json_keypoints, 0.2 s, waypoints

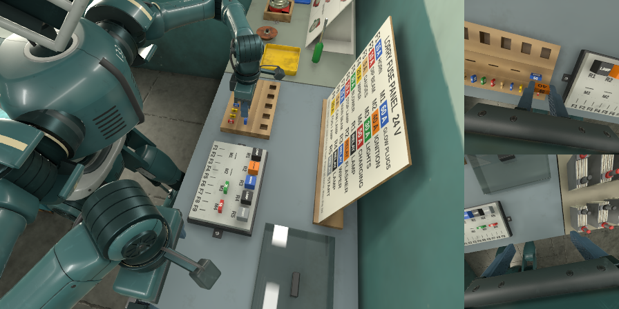R 342 -318 251, 0 0 -100, 0 -100 0, 110. L 378 195 96, 0 0 -100, -2 -100 0, 28. Base. Camera 473 -401 726, -13 55 -82, 98 21 -2
{"right": {"points": [341.7, -317.5, 370.7, 342.1, -252.6, 250.7, 342.3, -382.6, 250.7]}, "left": {"points": [378.2, 194.4, 215.8, 377.1, 171.1, 95.7, 378.1, 218.7, 95.9]}, "base": [0.0, 0.0, 0.000]}

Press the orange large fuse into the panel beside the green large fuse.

{"right": {"points": [341.9, -317.2, 370.5, 341.9, -252.0, 250.6, 341.9, -382.0, 250.4]}, "left": {"points": [375.0, 97.9, 210.4, 374.8, 87.4, 90.5, 375.4, 107.4, 90.4]}, "base": [-0.1, 0.2, 0.000]}
